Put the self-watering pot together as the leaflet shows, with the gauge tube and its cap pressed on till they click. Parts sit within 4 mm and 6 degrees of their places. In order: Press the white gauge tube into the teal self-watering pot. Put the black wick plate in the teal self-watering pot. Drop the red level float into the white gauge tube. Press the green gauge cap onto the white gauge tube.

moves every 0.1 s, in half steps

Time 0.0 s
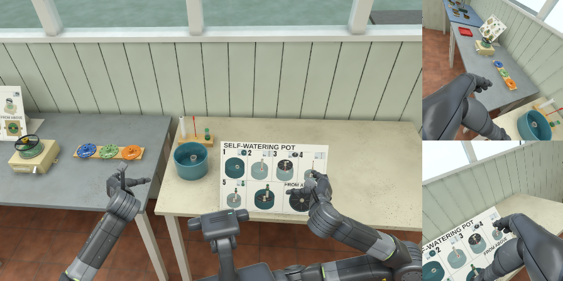C544 R564714420456556570582493557096t515488623i521606624m504606625r487607622l472604602e628732358 L423704423531556577595487471096t515512623i521394624m504394625r487393622l472396602e397708316

R500498500
L500498500m500502500
Li498500500m500519499r500511501l500502501
Li496500500m500544485r500542494l502524507
Li495500500m502556462r502564467l506554496
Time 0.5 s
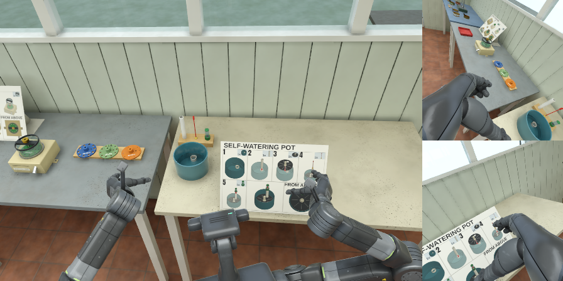C544 R564714420456556570582493557096t515488623i521606624m504606625r487607622l472604602e628732358 L423704423531556577595487471087t515512623i518395624m504427618r487421620l473410608e397708316

Lm502542456r503552448l507562468
Li498500500m502519468r502525456l504539454
Ll502512462
Lm500501494r500500495
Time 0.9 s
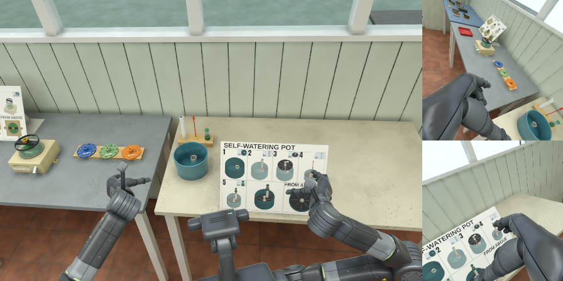C544 R564714420456556570582493557096t515488623i521606624m504606625r487607622l472604602e628732358 L423704423531556577595487471072t515512623i516395624m506457579r490461571l478461563e397708316

Lm500500495r500499495l501499494
R498496498 L498496498l500500498
R499488496e500488490 L499488496e504488490
R501476494502500500500e501476480 L501476494502500500500e509472485
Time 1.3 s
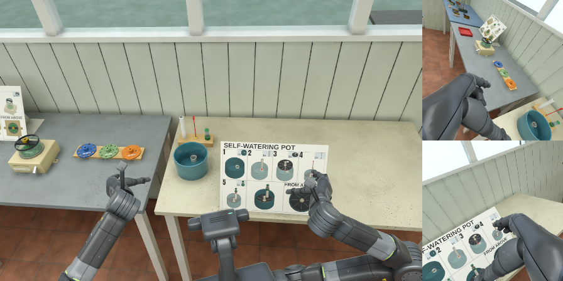C544 R564713419456556570582493557096t515488623i521606624m504606625r487607622l472604602e628732357 L423703423531555577595487471072t515512623i516395624m506457574r490460567l478461560e397707316

R501464492e504462474 L501464492e512456480
R501458492e505450472 L501458492e514444480
R501452496e503440470 L501450494e514436480
R500444498e502434468 L501444496500500500500e515432484
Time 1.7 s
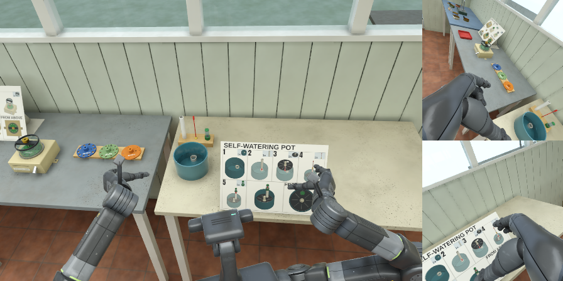C544 R564704418456556570582493557096t515488623i521606624m504606625r487607622l472604602e628722352 L423694421531555578595487471072t515512623i516395624m506457574r490460567l478461560e400697312

R500440500e499432469 L498440500e515432486
R498442500e499434471 L498442502e514434488
R498450500e500438476 L498448502e512438488
R498454502502500500500e502442478 L500454502e510442488
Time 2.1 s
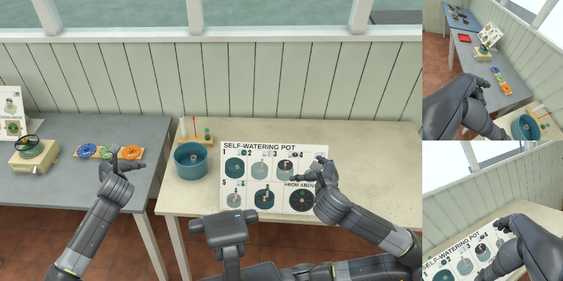C544 R564693418456556570582493557096t515488623i521606624m504606625r487607622l472604602e628709346 L423683421531555578595487471072t515512623i516395624m506457574r490460567l478461560e403685310

R500456502e503444480 L500458502e508444489
R500454502e501442480 L500456502e508444491
R500454502e501440482 L498456502e508444489
R498452502e499438482 L498454502e510442492
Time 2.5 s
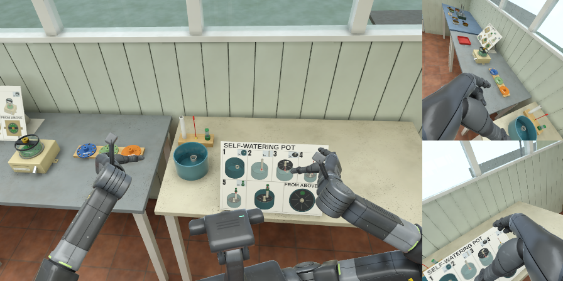C544 R564684418456555571582492557096t515488623i521606624m504606625r487607622l472604602e628698342 L423674421531555578595487471072t515512623i516395624m506457574r490460567l478461560e405673308

R498456502e501440484 L497456504e507444493
R497454504e499440484 L497454504e507444493
R499452506498500500500e499440484 L497452504e509444495
R499452506e497440485 L499454504e509446495
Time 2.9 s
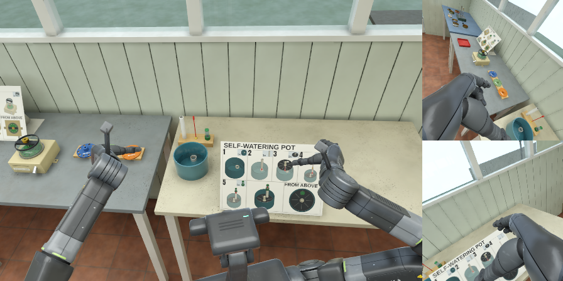C544 R564675418456556570582493557096t515488623i521606624m504606625r487607622l472604602e628686339 L423665421531555578595487471072t515512623i516395624m506457574r490460567l478461560e406662307

R497456504e498444486 L499458506e507448495
R497456504e498444487 L497458506e507448497
R497456504e500444488 L497456506e505448497
R499456504e500444488 L497456504e505448497
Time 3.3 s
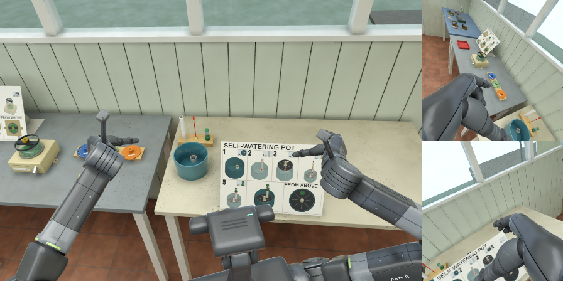C544 R564667418456556570582493557096t515488623i521606624m504606625r487607622l472604602e628675337 L423657421531555578595487471072t515512623i516395624m506457574r490460567l478461560e407652306

R497452504e498442487 L497454504e505446497
R497452506e498442489 L497454504e507446497
R499452506e498442489 L497454506e506448499
R499454506e497444491 L497456506498500500500e504450501
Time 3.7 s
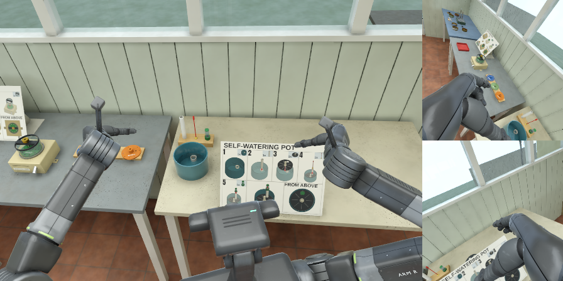C544 R564658419456556570582493557096t515488623i521606624m504606625r487607622l472604602e627664334 L423648422531555578595487471072t515512623i516395624m506457574r490460567l478461560e408642306

R497452504e497446491 L497454506e504450501
R497454504e497446491 L499456504e504450499
R497454504498500500500e497446491 L499454504e504450499
R499458504e497448493 L497458504e502452498
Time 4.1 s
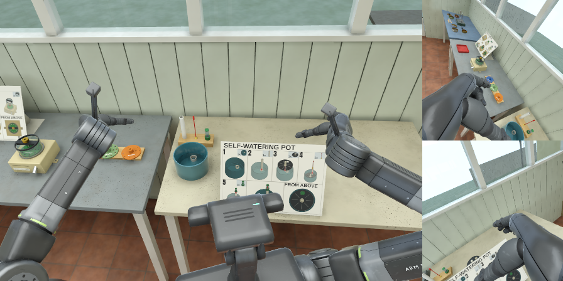C544 R564649419456556570582493557096t515488623i521606624m504606625r487607622l472604602e627653333 L423639422531555577595487471072t515512623i516395624m506457574r490460567l478461560e409632306

R499464504e501452494 L497464506e500454498
R497472504e503460494 L497476506e498460498
R497482504e501474496 L497484504e498474498
R497492504e499490496
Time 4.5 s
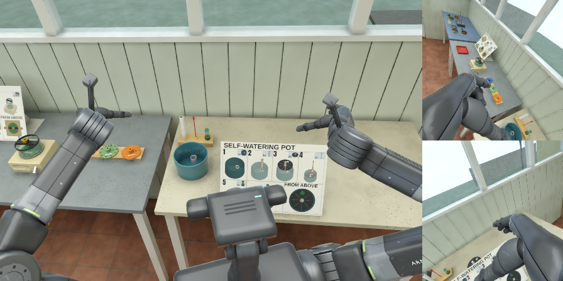C544 R564644419456557570582493557096t515488623i521606624m504606625r487607622l472604602e627645332 L423635423531555577595487471072t515512623i516395624m506457574r490460567l478461560e409624306

hold
hold
hold
hold
hold
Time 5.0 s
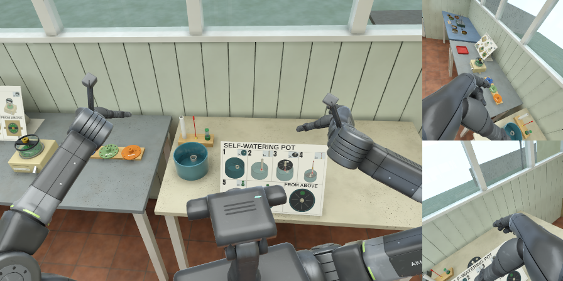C544 R564644419456556570582493557096t515488623i521606624m504606625r487607622l472604602e627645332 L423635422531555577595487471072t515512623i516395624m506457574r490460567l478461560e409625305

B500501498
L499500504 B500503492
B501506483
B501510474
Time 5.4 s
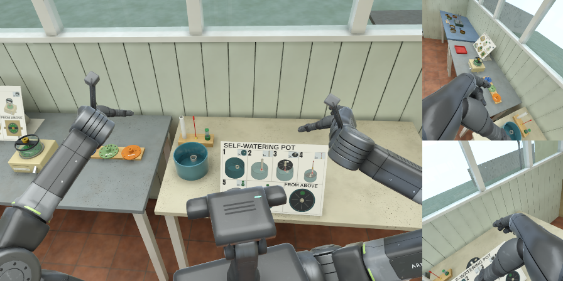C544 R565644418457556571583493555096t515488623i521606624m504606625r487607622l472604602e626645329 L425635424533555577594487469072t515512623i516395624m506457574r490460567l478461560e408625308

B502514467
B502517459
B503519451
B503522443
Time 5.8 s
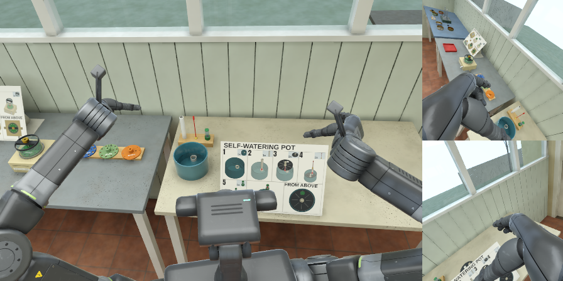C544 R569644410466556575589493546096t515488623i521606624m504606625r487607622l472604602e619645315 L430635432541555572590487459072t515512623i516395624m506457574r490460567l478461560e400625318

B504525437
B504527432
B505528427
B505530423
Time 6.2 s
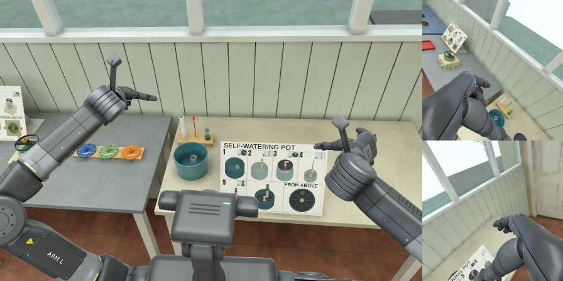C544 R574644396481556580596493528096t515488623i521606624m504606625r487607622l472604602e605645293 L442635445555555563580487442072t515512623i516395624m506457574r490460567l478461560e390624339

B506532420
B506533416
B506533414
B506534413
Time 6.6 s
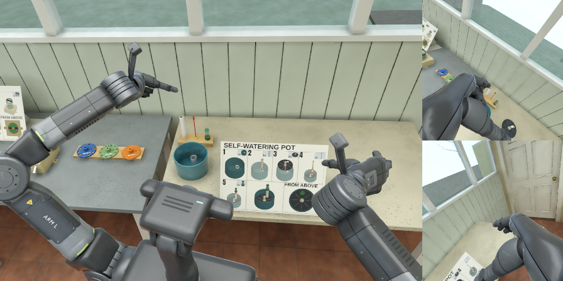C544 R575644378500556583600493504096t515488623i521606624m504606625r487607622l472604602e581645270 L459635457568555548564487425072t515512623i516395624m506457574r490460567l478461560e384624366

B506535412
B506534413
B506533414
B506532419
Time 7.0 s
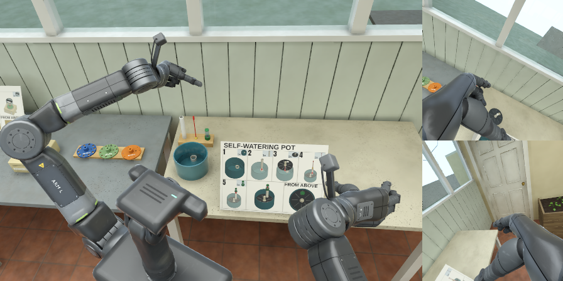C544 R572644359521556580598493479096t515488623i521606624m504606625r487607622l472604602e552645253 L479635464578555530543487411072t515512623i516395624m506457574r490460567l478461560e385624395

B506531422
B505529426
B504527430
B504525435
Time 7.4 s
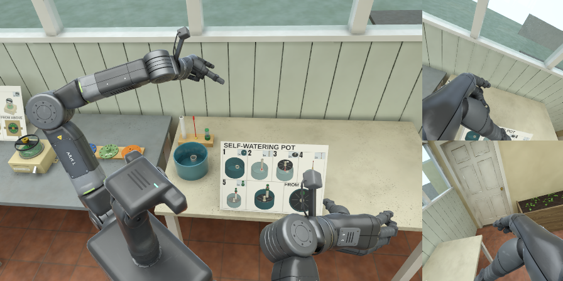C544 R567644344538556573591493459096t515488623i521606624m504606625r487607622l472604602e523645245 L499635467582555512523487404072t515512623i516395624m506457574r490460567l478461560e391624419

B504522442
B503520449
B502517456
B502514464
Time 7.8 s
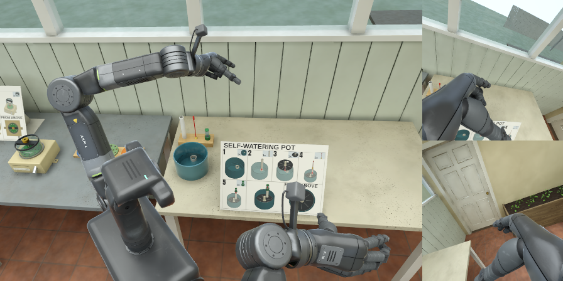C544 R560644334549556567583493445096t515488623i521606624m504606625r487607622l472604602e502645243 L512635466583555499508487401072t515512623i516395624m506457574r490460567l478461560e398624435

B502511472
B501508480
B500504489
hold
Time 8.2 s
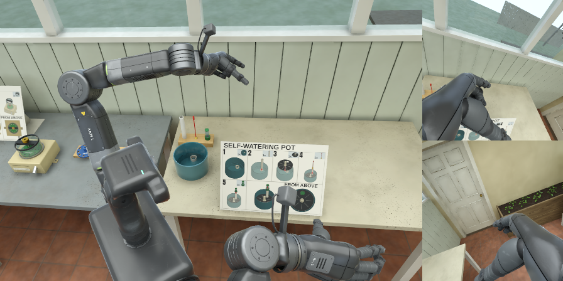C544 R558644330553556563580493440096t515488623i521606624m504606625r487607622l472604602e494645243 L518635465583555494502487401072t515512623i516395624m506457574r490460567l478461560e402624442

hold
hold
hold
hold
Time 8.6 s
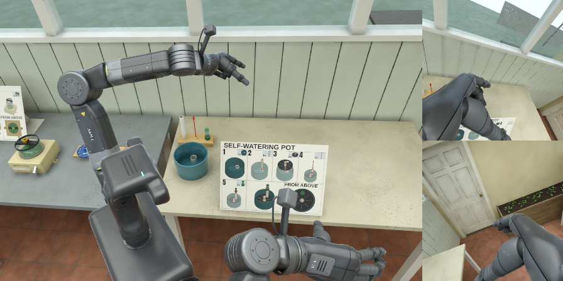C544 R558644329553556564580493440096t515488623i521606624m504606625r487607622l472604602e494645243 L518635464583555494502487401072t515512623i516395624m506457574r490460567l478461560e402624442

hold
hold
hold
hold
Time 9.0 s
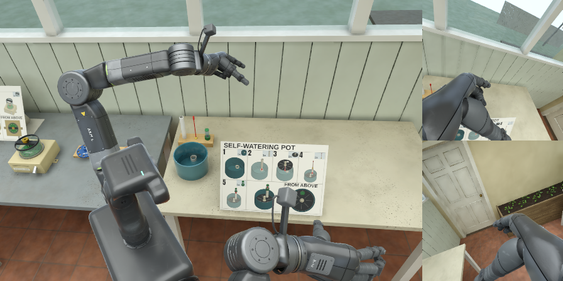C544 R558644330553556564580493440096t515488623i521606624m504606625r487607622l472604602e494645243 L518635464583555494502487401072t515512623i516395624m506457574r490460567l478461560e402624442

L487516511500498500500t500498501i500502501e487514516
L471536521502496501500t500493501i500507501e472530535
L450558535501492503500t500488501i500511501e458552557
L437570546501490503500t500486501i499512501e449560554
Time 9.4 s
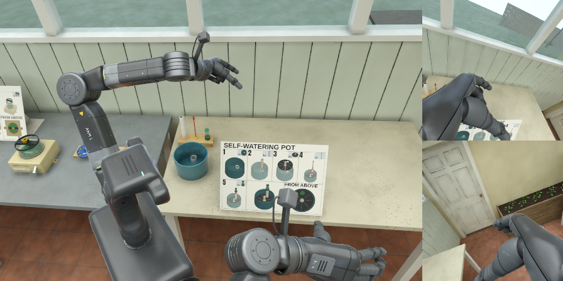C544 R558644329553556564580493440096t515488623i521606624m504606625r487607622l472604602e494645243 L511642468583556498505488401059t515505624i516404625m506457574r490460567l478461560e398630447

L429580553501488503500i499513500e440564545
L429582553503488504500i500513500
L432582552503488504500t500497498i500511500
L433584553503488504500t500492499i500505500
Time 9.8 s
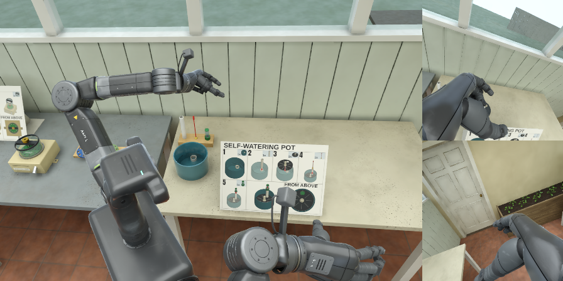C544 R557644330553556564580493440096t515488623i521606624m504606625r487607622l472604602e494645243 L497658479582557505513490401042t515495624i515419625m506457574r490460567l478461560e386643455

L437584555503488504500t500489500i500505500
L436584557502488505500t500497500i500504500
L438582558502488505500t500487499i501517498m500500498r500500498l501500498e455608533
L441580557501488503500t500498500i500501500m500500501r500500499l501500500e461614527
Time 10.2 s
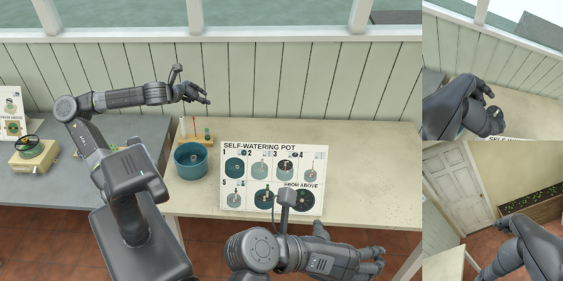C544 R558644330553556564580493440096t515488623i521606624m504606625r487607622l472604602e494645243 L484674490580559512521491403026t515484624i515429625m506457573r490460566l479461559e376662463

L448574552501490503500t500497500m500500501
L457566547503490504500r500500501l500500501
L460562546502490505500
L453570554502488505500
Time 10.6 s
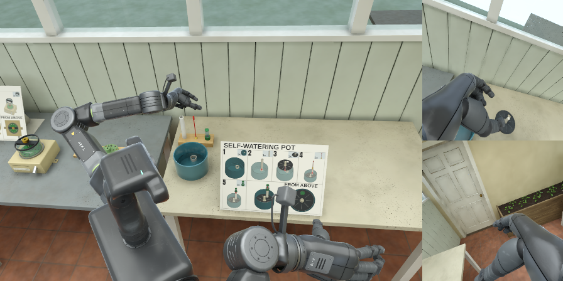C544 R558644330553556564580493440096t515488623i521606624m504606625r487607622l472604602e494645243 L475688500578560517527492404029t515484624i515423625m506457575r490460566l479461559e369675462

L446576560503488504500
L446582564503488504500
L447584567503488504500
L449584570500488504500
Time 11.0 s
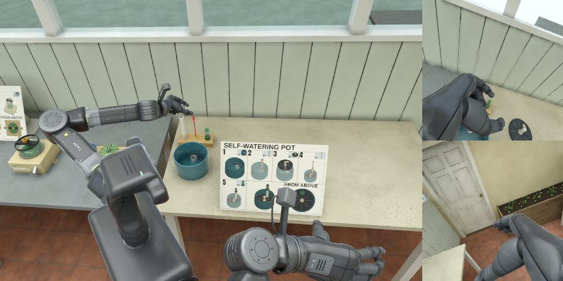C544 R557644330553556564580493440096t515488623i521606624m504606625r487607622l472604602e494645243 L464704512576561524534495406029t515484624i515423625m506457575r490460566l479461559e362671454

L451582571501488503500
L453582572503486504500
L454582573503486504500
L457582572502488505500
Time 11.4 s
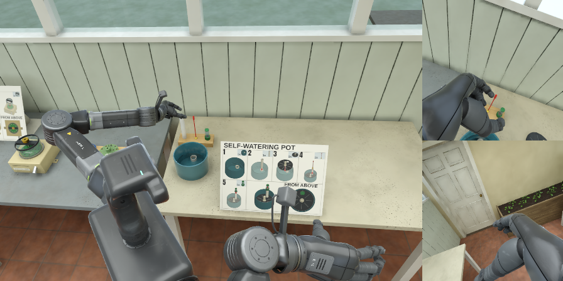C544 R558644330553556564580493440096t515488623i521606624m504606625r487607622l472604602e494645243 L454720527572562530541496409029t515484624i515423625m506457575r490460566l479461559e362673455

L458582575502488505500
L460582576503488504500
L462582577503486504500
L465578574503488504500
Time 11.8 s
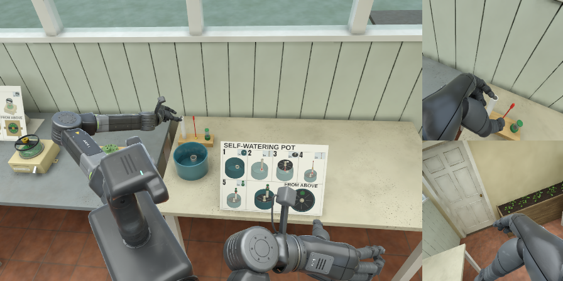C544 R557644330553556564580493440096t515488623i521606624m504606625r487607622l472604602e494645243 L446737542568564536548498412029t515484624i515423625m506457575r490460566l479461559e365678460

L471570568501490503500
L476554553501492503500
L485538537501492503500
L492518519
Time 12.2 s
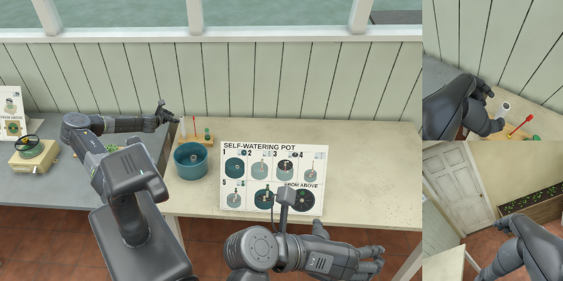C544 R557644330553556564580493440096t515488623i521606624m504606625r487607622l472604602e494645243 L441747552565564540553500415029t515484624i515423625m506457575r490460566l479461559e370684465

hold
hold
hold
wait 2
L504498500
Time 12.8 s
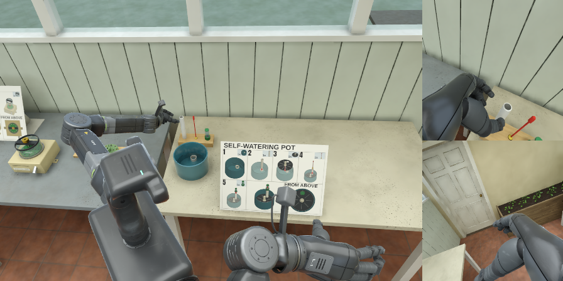C544 R557644330553556563580493440096t515488623i521606624m504606625r487607622l472604602e494645243 L441747552565564541553500415029t515484624i515423625m506457575r490460566l479461559e370684466

L506496501
hold
hold
hold
L513508505t500495500i500503500
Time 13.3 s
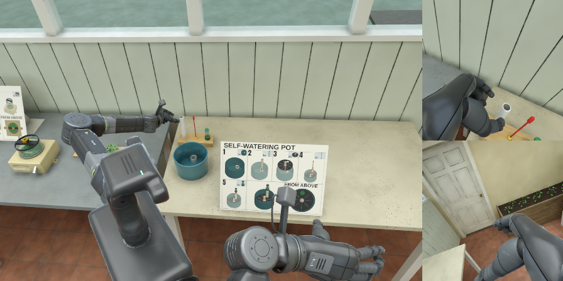C544 R557644330553556563580493440096t515488623i521606624m504606625r487607622l472604602e494645243 L441747553565564541553500415029t515484624i515423625m506457575r490460566l479461559e370685466

L522518509t500494500i500505500
L528526515t500494500
L528526515t500495500i500505500
L527522514t500496500i500505500
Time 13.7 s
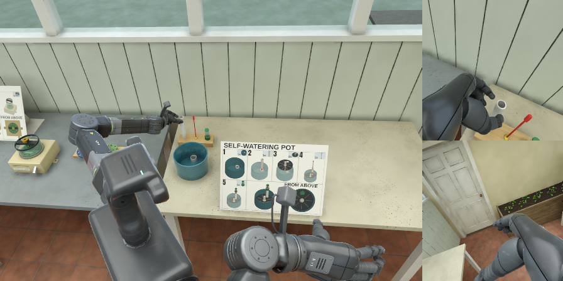C544 R558644330553556563580493440096t515488623i521606624m504606625r487607622l472604602e494645243 L446752555565564540553500415019t515477624i515428625m506457574r490460566l479461559e374689469

L523518512t500496500i500505500
L514510507t500496500i500505500
L508504502t500496500i500505500
Lt500496500i500505500
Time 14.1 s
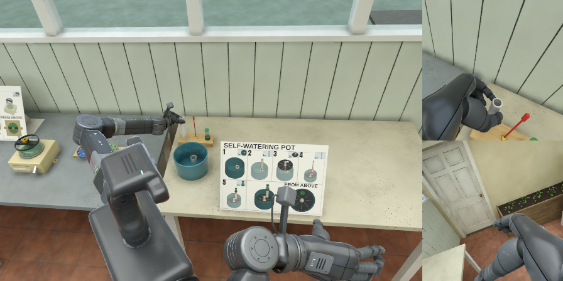C544 R557644330553556563580493440096t515488623i521606624m504606625r487607622l472604602e494645243 L448754557565564541553500415012t515472624i516434626m506457574r490460566l479461559e377691471

Lt500496500i500505500
L503498499t499496500i500505500
Lt500499499i500502499
Lt500495498i500506498m500500498r500500498l500500499
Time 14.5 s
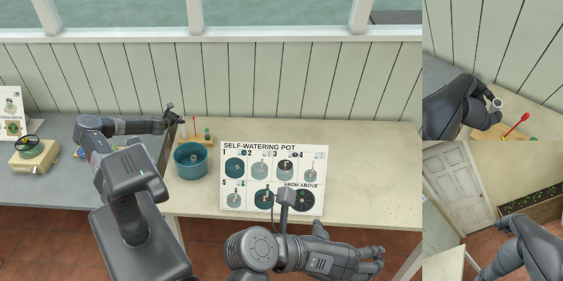C544 R557644330553556564580493440096t515488623i521606624m504606625r487607622l472604602e494645243 L448754557565564541553500415009t515471625i515437626m506457575r490460566l479461559e377691471

L503486499t501493498i501507498m500500497r500500497l501500497
L503462499
L505434496m500500497r500500497l501499497
L506416489m500500497r500500497l501500498
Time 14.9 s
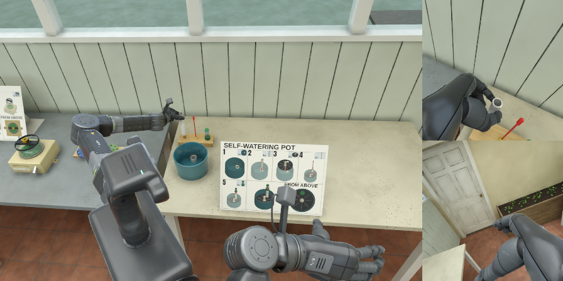C544 R557644330553556563580493440096t515488623i521606624m504606625r487607622l472604602e494645243 L448746556565564541553500415008t515470624i516438626m506456571r490460563l479460556e375689470

L516416465m500500497l500500498
L528430431m500500497r500500497l500500498
L540448403500502500500
L545456393m500500497r500499498l500499498
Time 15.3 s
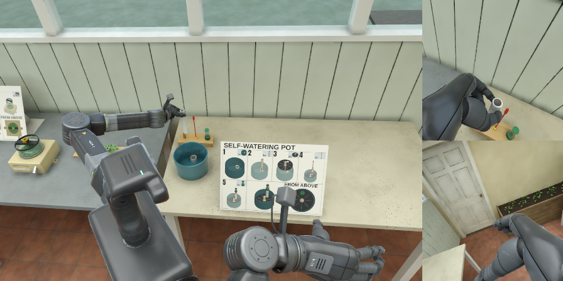C544 R557644330553556563580493440096t515488623i521606624m504606625r487607622l472604602e494645243 L453734543565564541553500415008t515470624i516438626m506456568r490460560l479460554e370684466

L545462393
L545468393
L534488414m500499498r500499499l500499499
L524516447
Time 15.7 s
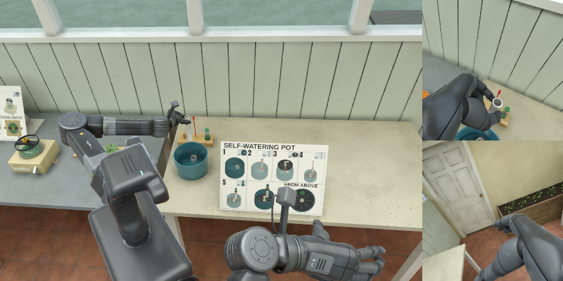C544 R558644330553556563580493440096t515488623i521606624m504606625r487607622l472604602e494645243 L460729524565564541553500415008t515470624i516438626m506456565r490459558l478459552e369683464

L511530479
Lr500499499
L504506500
hold
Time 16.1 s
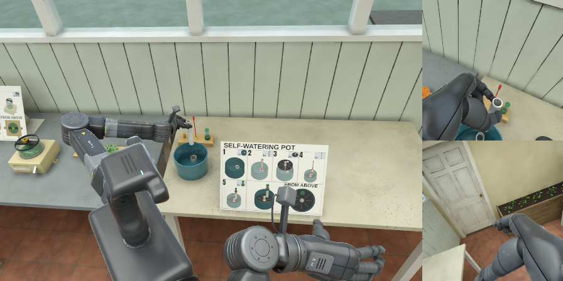C544 R558644330553556563580493440096t515488623i521606624m504606625r487607622l472604602e494645243 L461733523565564540553500415009t515470624i516438626m506455564r490458558l478459552e370684465

hold
L503520499
L503544499
L502566501
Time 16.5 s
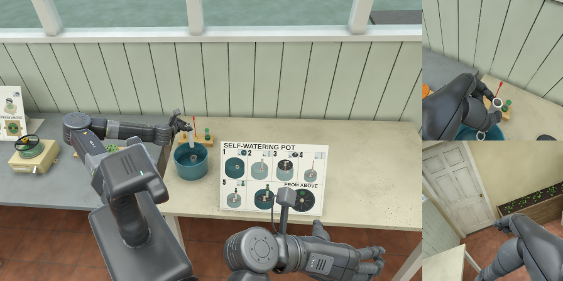C544 R558644330553556564580493440096t515488623i521606624m504606625r487607622l472604602e494645243 L461738522565564540552500415009t515470624i516438626m506455564r490458557l478459552e371685466

L502572501
L502574501
L503568499
L503550499
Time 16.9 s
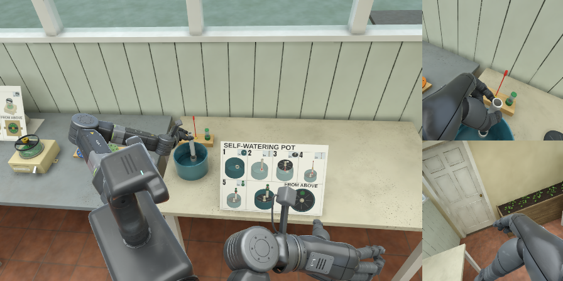C544 R558644330553556564580493440096t515488623i521606624m504606625r487607622l472604602e494645243 L461752523565564540552500415009t515470624i516438626m506455564r490458557l478459552e374688469

L501534498
L503520499
L503514499499500502500
L503508499
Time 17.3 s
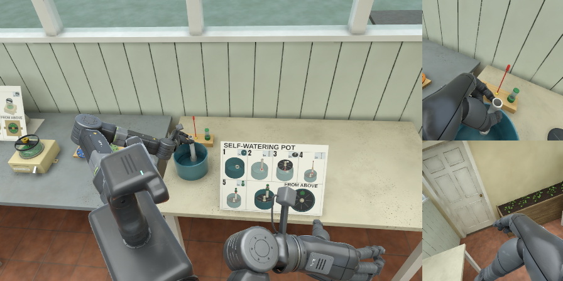C544 R557644330553556564580493440096t515488623i521606624m504606625r487607622l472604602e494645243 L461756522565565540552500415009t515470624i516438626m506455564r490458557l478459552e376690470

hold
hold
hold
L503504499t502485496i502515495m500500501r500500501l500500501
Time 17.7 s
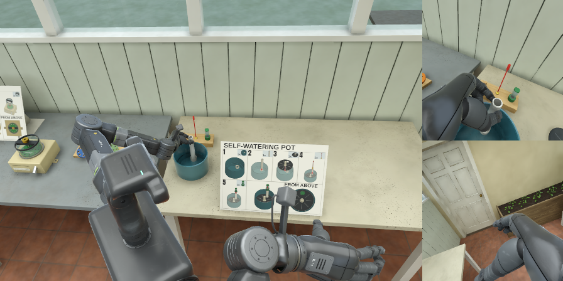C544 R558644330553556564580493440096t515488623i521606624m504606625r487607622l472604602e494645243 L461757522565565540552500415009t515470624i516438626m506455564r490458557l478459552e376690470

L503508499t503473490i504526489
L502512501t504466484i506533483m500501500r499500500
L504512502i505533482m500500499r499499498l501500499
L502512501t504467485i503535481m500500498
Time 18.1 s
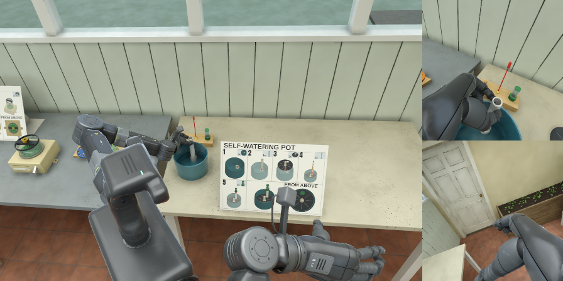C544 R558644330553556564580493440096t515488623i521606624m504606625r487607622l472604602e494645243 L461759523565565540552500415006t515467624i517438625m506456564r490457557l478459552e377691471

Re498500499 L503512499e500516500
L501514498t505467485i506534482l500499499e500516500
Re496500498 L503518499e500520500
L503522499e504516502
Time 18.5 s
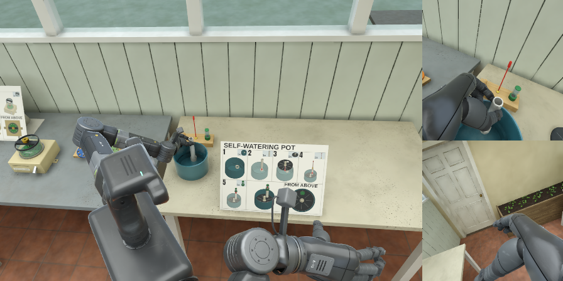C544 R558644329553556564580493440096t515488623i521606624m504606625r487607622l472604602e494645243 L461760523565564541553501415006t518468624i516439625m506455563r490457556l478458551e377694471

Re497500501 L503524499e502516501
hold
hold
Lt500465484i506533484
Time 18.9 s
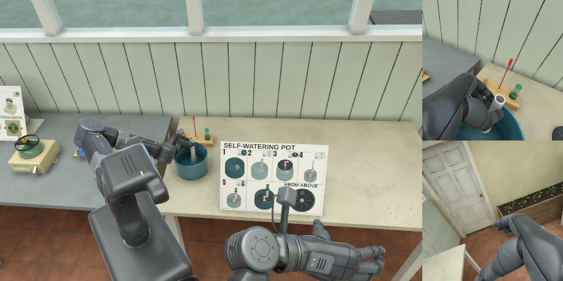C544 R558644330553557563580493440096t515488623i521606624m504606625r487607622l472604602e493645243 L461762523565564540553500415006t519469624i516440625m506455563r490457556l478458551e377696471

hold
hold
L502512501
Re498500499 L502516501e502510501
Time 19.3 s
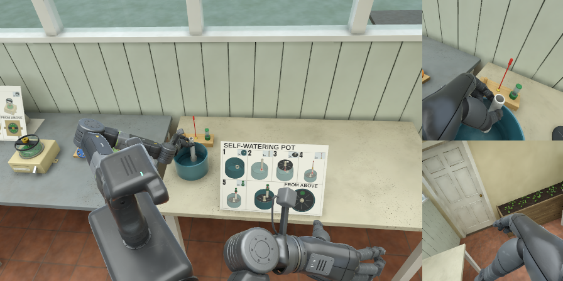C544 R558644329553556564580493440096t515488623i521606624m504606625r487607622l472604602e493645243 L461762523565564540552500415006t518468624i516439625m506455563r490457556l478458551e377696471

L502522501t500466484i506534482r500500499e501512498
L502518501e501514498
Le501508498
hold
